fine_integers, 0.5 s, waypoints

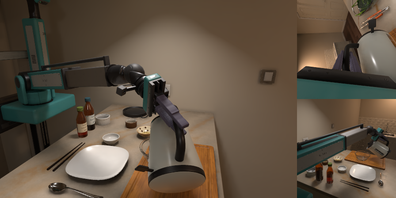R 950 -421 276, 69 -60 -41, -17 41 -90, 23. Camera 990 -885 488, -26 92 -28, 96 27 0
94956,-42056,27580,-7287,21324,-12653,2293

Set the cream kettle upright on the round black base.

94716,-41898,28126,-7249,21382,-12532,0
